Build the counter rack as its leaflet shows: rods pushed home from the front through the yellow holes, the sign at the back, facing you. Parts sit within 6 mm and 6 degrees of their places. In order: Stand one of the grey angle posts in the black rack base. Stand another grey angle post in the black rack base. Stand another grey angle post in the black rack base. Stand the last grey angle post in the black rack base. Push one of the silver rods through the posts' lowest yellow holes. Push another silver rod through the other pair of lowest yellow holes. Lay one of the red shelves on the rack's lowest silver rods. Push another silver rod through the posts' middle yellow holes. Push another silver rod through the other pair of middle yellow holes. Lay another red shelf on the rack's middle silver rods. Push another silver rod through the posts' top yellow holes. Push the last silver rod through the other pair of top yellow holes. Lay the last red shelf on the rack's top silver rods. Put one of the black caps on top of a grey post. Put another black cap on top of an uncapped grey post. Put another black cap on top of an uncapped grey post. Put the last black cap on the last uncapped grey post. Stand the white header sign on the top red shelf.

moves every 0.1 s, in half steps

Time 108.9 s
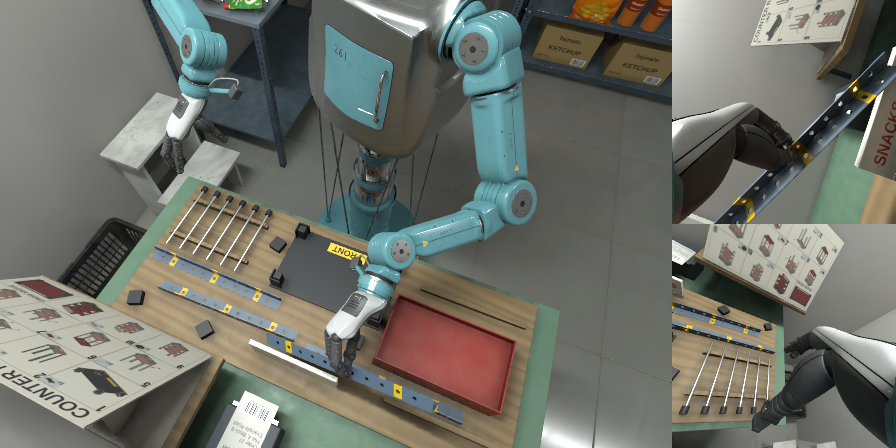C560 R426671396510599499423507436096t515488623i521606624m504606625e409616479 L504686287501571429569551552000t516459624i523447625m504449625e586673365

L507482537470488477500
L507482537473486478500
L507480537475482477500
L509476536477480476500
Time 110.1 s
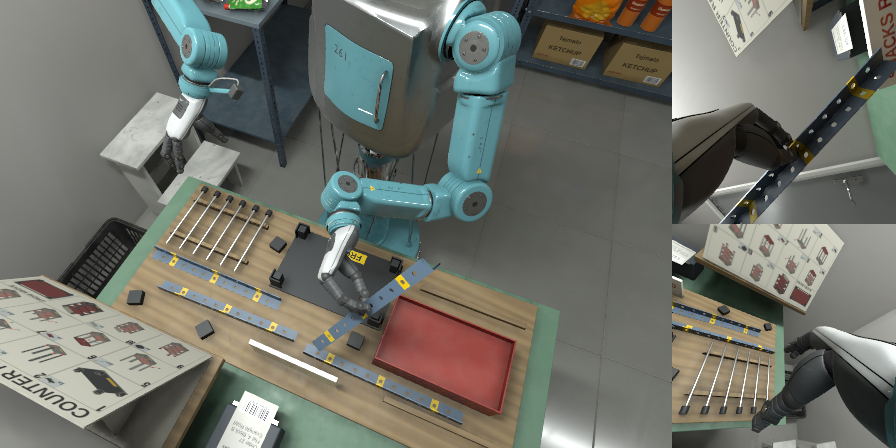C560 R426671396510600499423507436096t515488623i521606624m504606625e409616479 L513668309562522425569529566000t516459624i523447625m504449625e568681374

L512470528502474472500
L513472527504474471500
L513476525508474471500e454504516
L512480523508474471500e452512533
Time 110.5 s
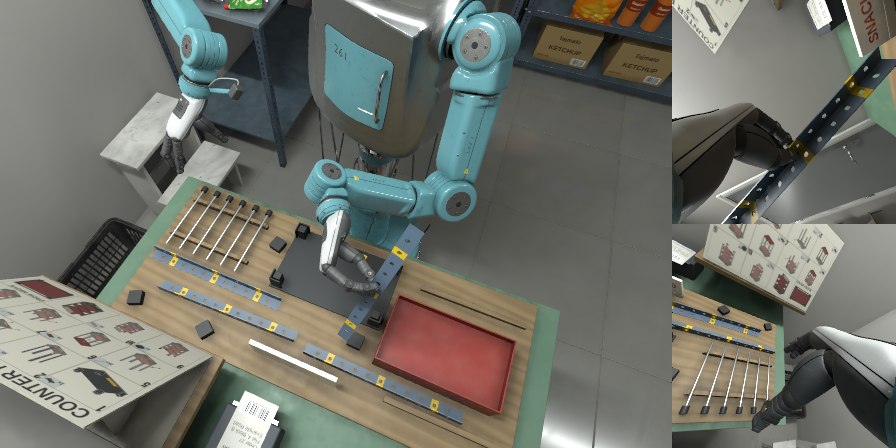C560 R426671396510600499423507436096t515488623i521606624m504606625e409616479 L516662315578510439560514579000t517459624i523446626m504449625e559681374

L511490521508478476500e458512537
L508500516508482480500e471506523
L506518508506488486500
L503534505
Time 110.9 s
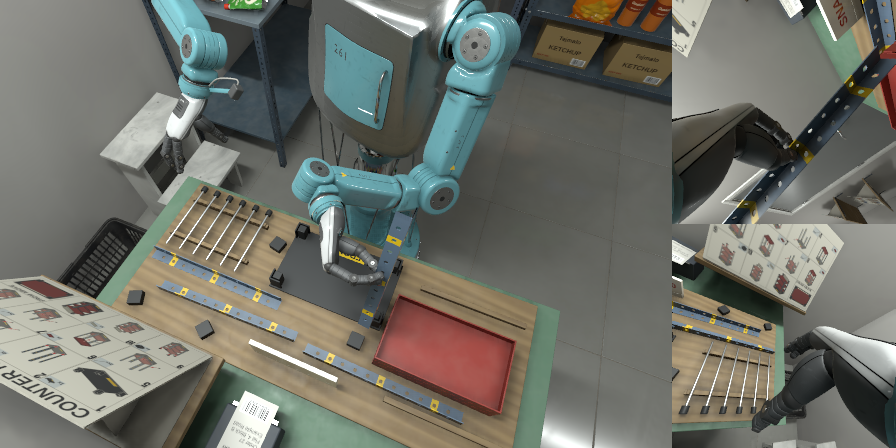C560 R426671396510600499423507436096t515488623i521606624m504606625e409616479 L518662319587501450550501587000t517459624i523446626m504449625e553682380

L502536504501498497500
L500526500
L500514500
hold
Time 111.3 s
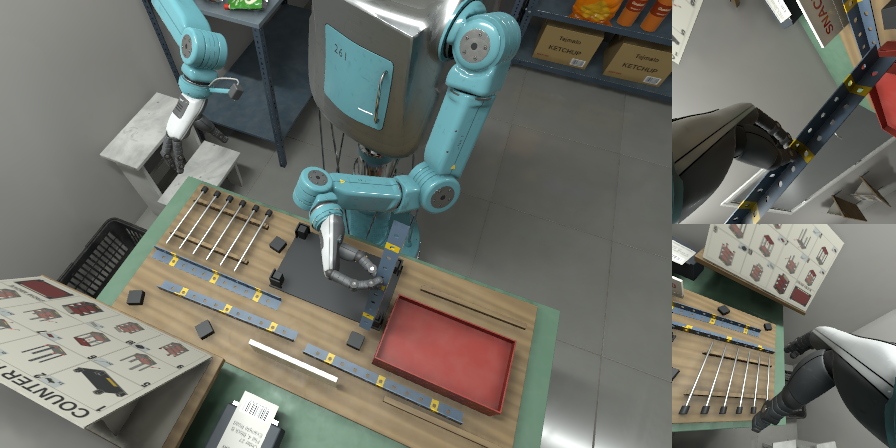C560 R426671396510600499423507436096t515488623i521606624m504606625e409616479 L518668319587500451549500587000t517459624i523446626m504449625e554684381

hold
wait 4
L500498500502500499500
L500500500504500496500
L500502500510498493500
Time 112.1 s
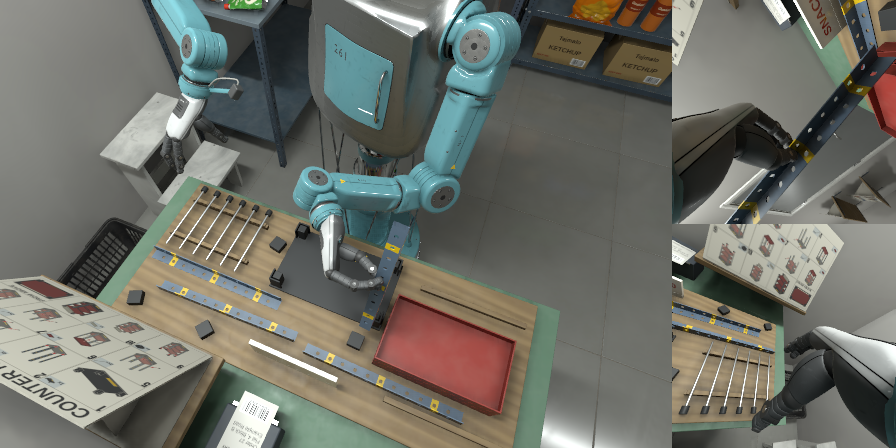C560 R426671396510599499423507436096t515488623i521606624m504606625e409616479 L518668319587500451549498587000t517459624i523446626m504449625e554684381

L499502498513496491500
L499502498516496487500
L500504500516496487500
L500508500510498493500
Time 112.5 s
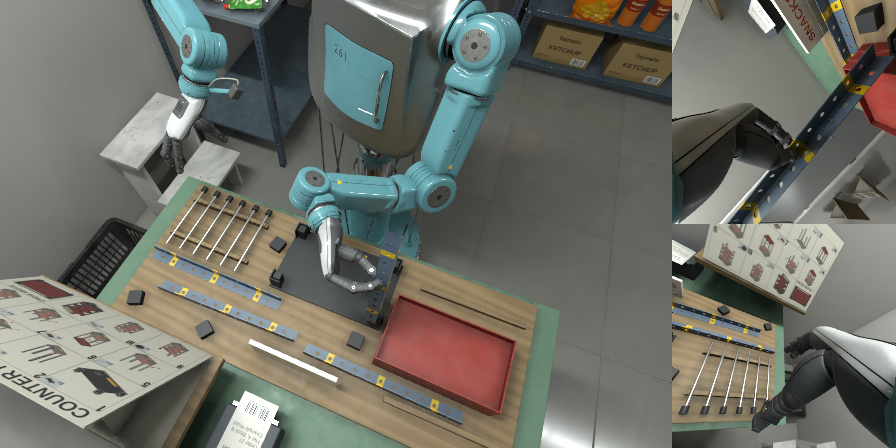C560 R426671396510600499423507436096t515488623i521606624m504606625e409616479 L518669319588498453546485587000t517459624i523446626m504449625e551683381

L500512500505500497500
L500510500
hold
hold
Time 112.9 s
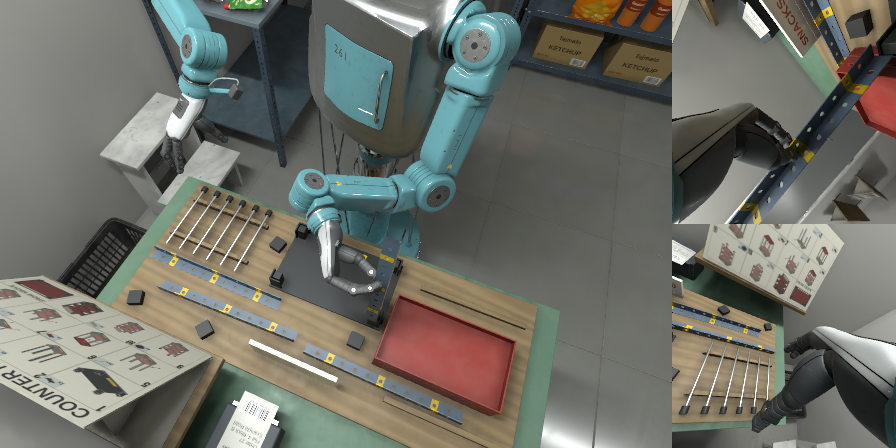C560 R426671396510600499423507436096t515488623i521606624m504606625e409616479 L518670319588498453546482587000t517459624i523446626m504450625e551683382

hold
hold
hold
hold
L501500502501498497500
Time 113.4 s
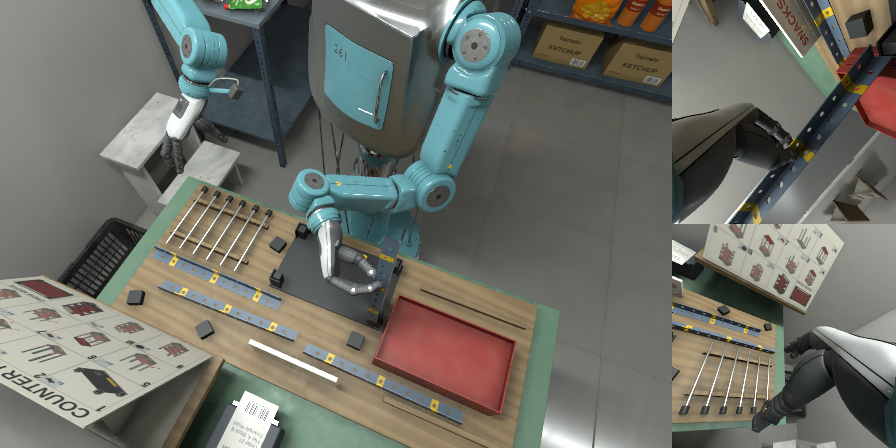C560 R426671396510599499423507436096t515488623i521606624m504606625e409616479 L518670319588498453546482587000t517459624i523446626m504450625e551683382

L503498501503498496500
L503498501503500496500
L501498502503500496500
L501500502
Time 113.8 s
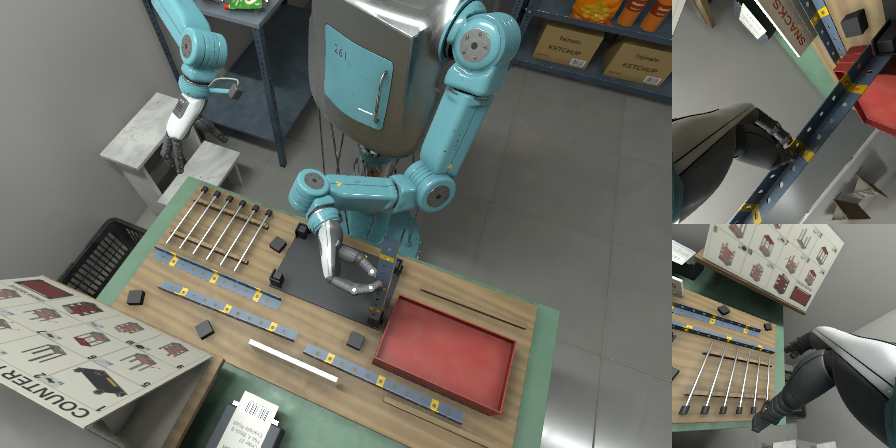C560 R426671396510600499423507436096t515488623i521606624m504606625e409616479 L519670319589497454545479587000t517459624i523446626m504450625e551683382

hold
hold
hold
hold
hold
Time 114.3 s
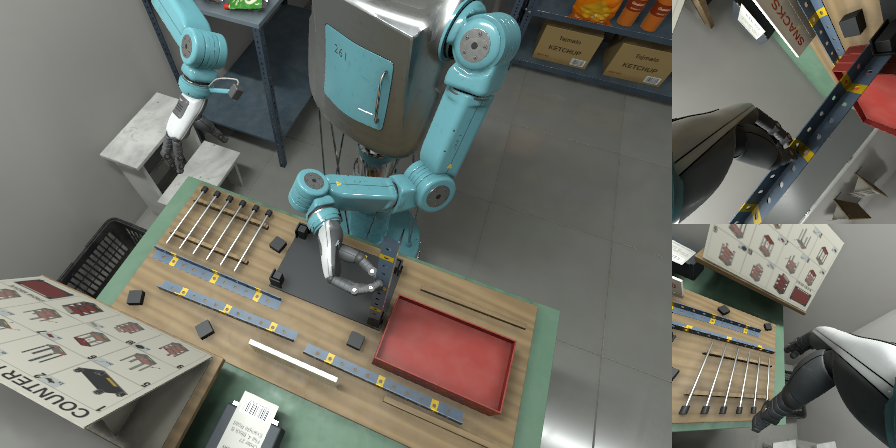C560 R426671396510599499423507436096t515488623i521606624m504606625e409616479 L519670320589497454545479587000t517459624i523446626m504450625e551683382

hold
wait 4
L500500500502500499500
hold
L500502500
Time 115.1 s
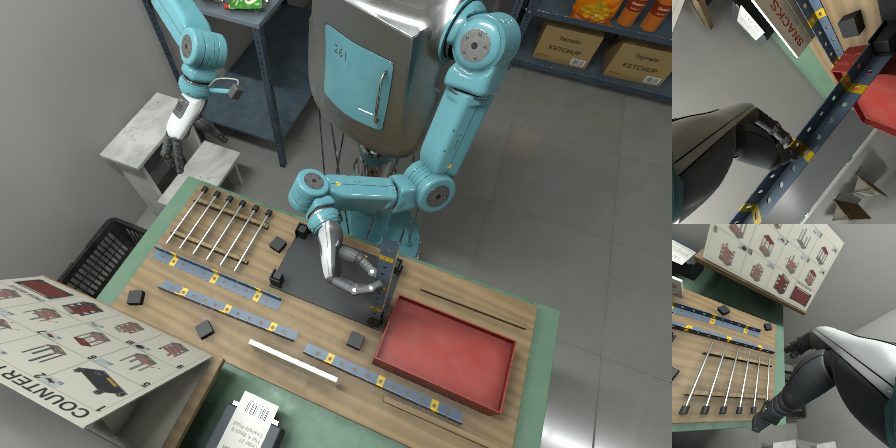C560 R426671396510599499423507436096t515488623i521606624m504606625e409616479 L519670319589497454545478587000t517459624i523446626m504450625e551683382

hold
L500504500
L500508500
L500512500
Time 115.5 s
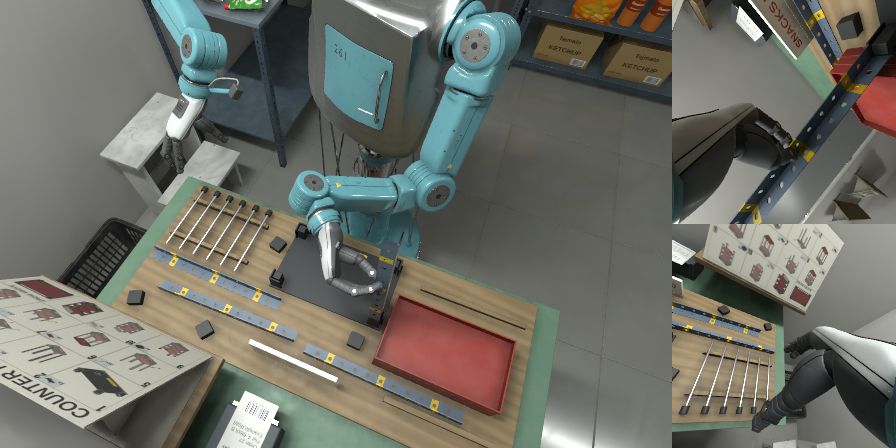C560 R426671396510600499423507436096t515488623i521606624m504606625e409616479 L519672319589497454545478587000t517459624i523446626m504450625e551683382

L500512500
L500510500
L500510500
L501512502
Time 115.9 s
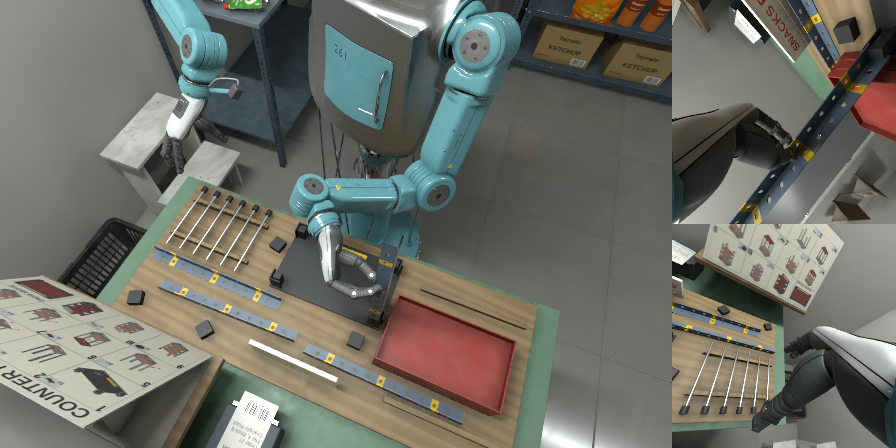C560 R426671396510600499423507436096t515488623i521606624m504606625e409616479 L519674319589497454544478587000t517459624i523446626m504450625e552684383

L501512502
L500510500
L500510500
L500512500
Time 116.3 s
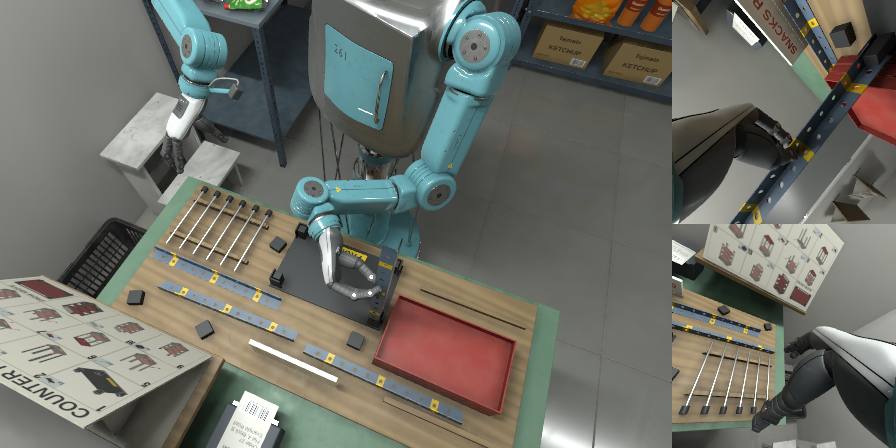C560 R426671396510600499423507436096t515488623i521606624m504606625e409616479 L519677319589497454544478587000t517459624i523446626m504450625e552684383

L500512500
L500510500
L500510500
L500510500
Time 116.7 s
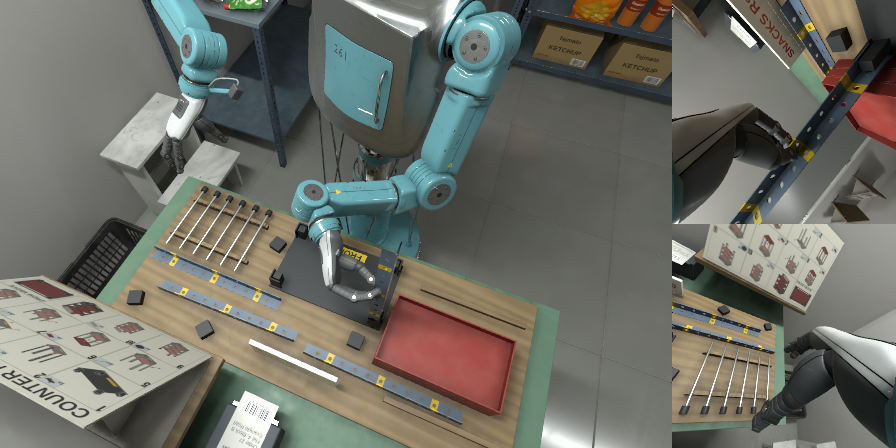C560 R426671396510600499423507436096t515488623i521606624m504606625e409616479 L519679319589497454545478587000t517459624i523446626m504450625e553684384

L500512500
L500512500
L500510500
hold
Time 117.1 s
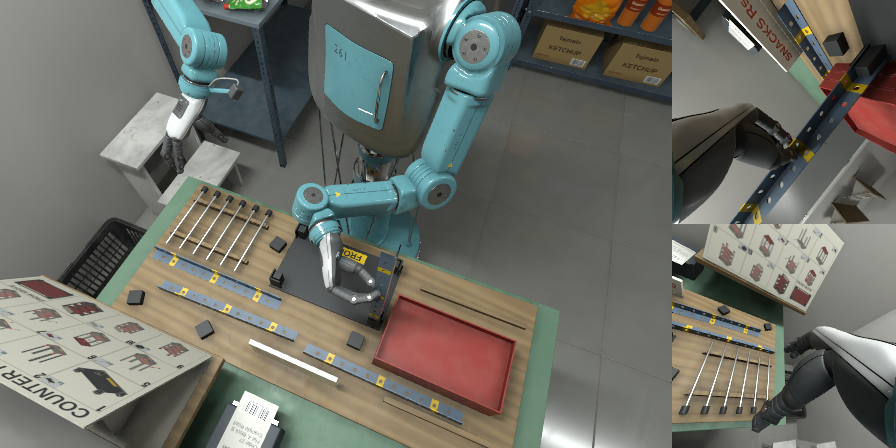C560 R426671396510600499423507436096t515488623i521606624m504606625e409616479 L519682319589497454545478587000t517459624i523446626m504450625e553685385

hold
L500502500503500501500
hold
L500500500500500500500
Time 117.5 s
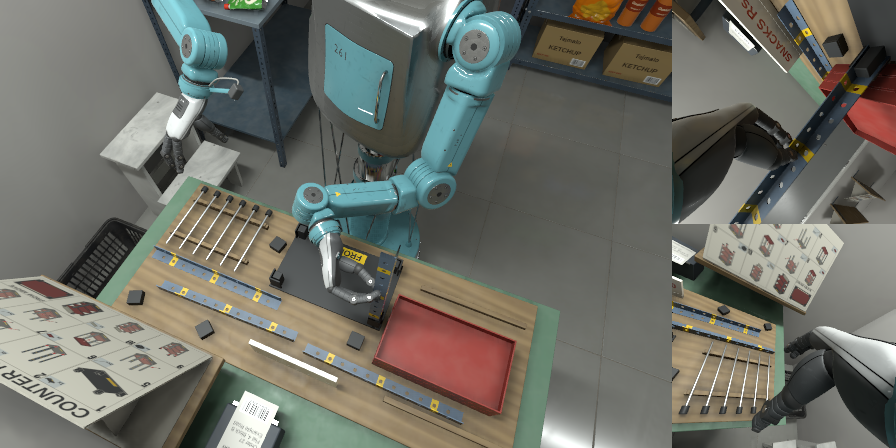C560 R426671396510599499423507436096t515488623i521606624m504606625e409616479 L519682319589497454545478587000t517459624i523446626m504450625e553685385

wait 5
Lt502480492i498511496m501508496
Lt501492497i499504498m500504498
Lt500501500i500499500m499500500
Lt500501500m499499500
Lt500501500i500499500m500498500
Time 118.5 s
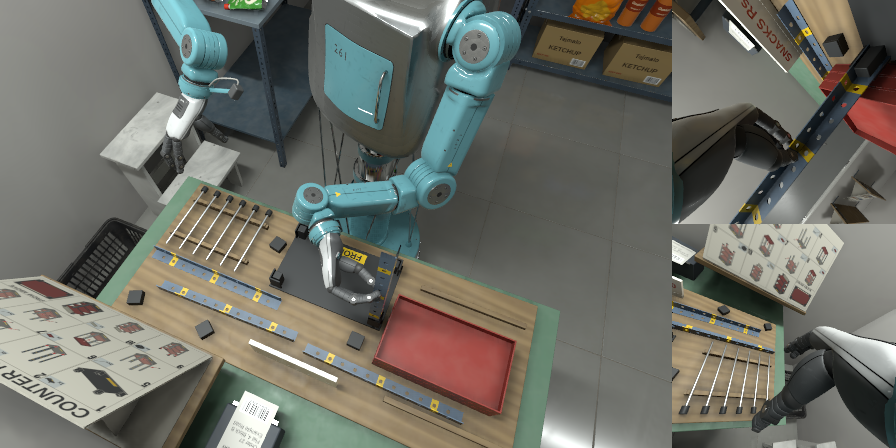C560 R426671396510599499423507436096t515488623i521606624m504606625e409616479 L519682319589497454545478587000t517461625i523444626m504448625e553685385

Lt500502500i500498500m500498500
Lt500504500i500496500m500495500
Lt499508500i500492500m501492500
Li500495500m502492500
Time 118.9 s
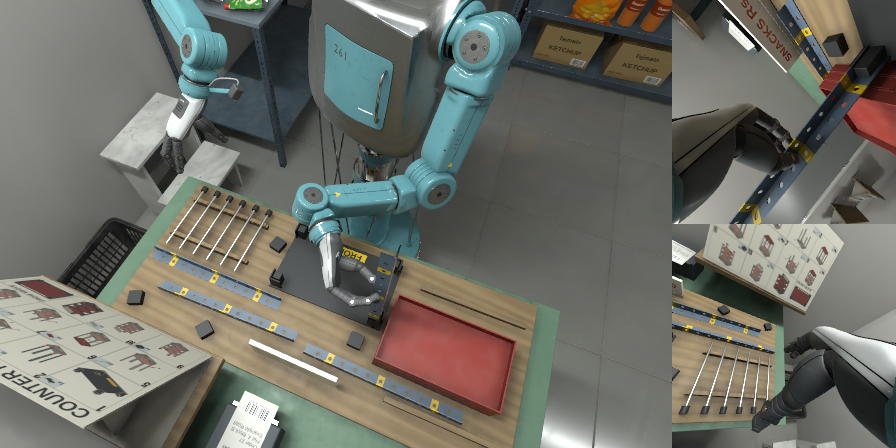C560 R426671396510600499423507436096t515488623i521606624m504606625e409616479 L519682319589497454545478587011t516466625i523438626m504442625e553685385

Lt499504500
hold
Lt499500500m501499500
hold
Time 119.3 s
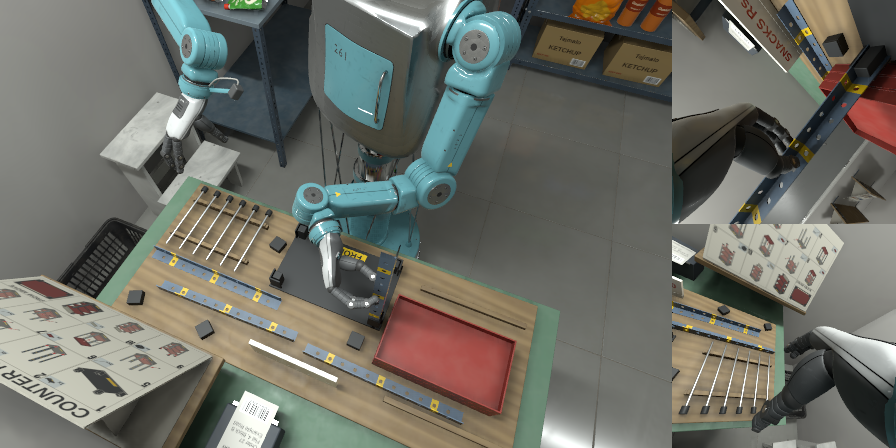C560 R426671396510599499423507436096t515488623i521606624m504606625e409616479 L519682319589497454545478587016t515469625i523437626m506438625e553685385

hold
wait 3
L493500504
L482500509
L467500519
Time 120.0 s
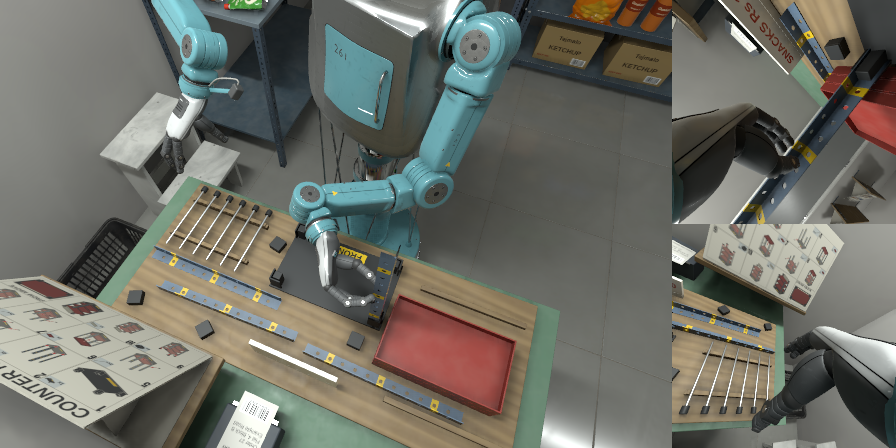C560 R426671396510600499423507436096t515488623i521606624m504606625e409616479 L516682321589497454545478587016t515469625i523437626m506438625e551684385

L453502526
L456510533504504503500
L470520538507510505500
L502538544513516509500
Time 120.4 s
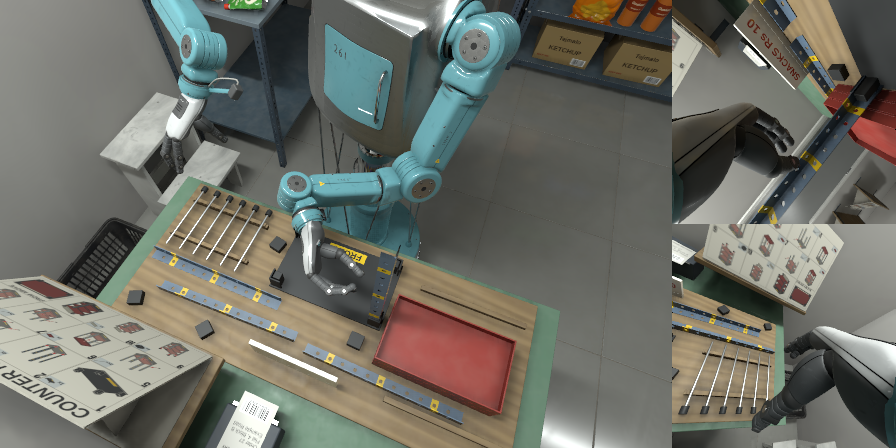C560 R426671396510599499423507436096t515488623i521606624m504606625e409616479 L508685328586501450549476584016t515469625i523437626m506438625e545684389

L533550544518522513500
L562558543516526514500
L583558541513526513500
L598552536508526512500
